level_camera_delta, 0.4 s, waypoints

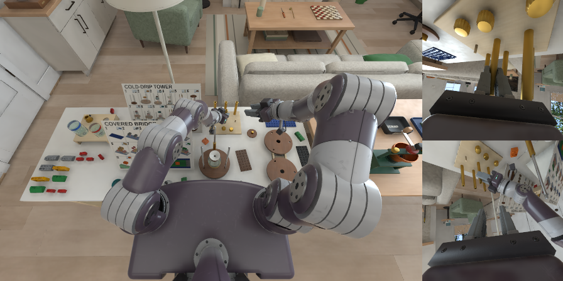R 172 592 463, -55 65 53, -70 -1 -72, 32. L 87 826 614, 47 65 60, -79 0 61, 15. Base. Head 0 62. Camera 1628, 0 88 47, 100 0 0

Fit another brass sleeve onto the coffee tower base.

R493510508500497500500 L479419512500500500494 B500500500
